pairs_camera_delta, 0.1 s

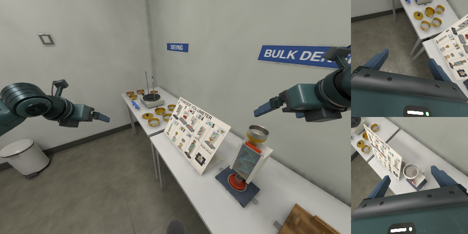R 299 -11 336, 4 27 96, 100 3 -5, 108. L -334 9 470, 1 22 97, 100 2 -1, 106. Base. Camera 606, 0 -84 -54

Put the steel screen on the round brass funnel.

done
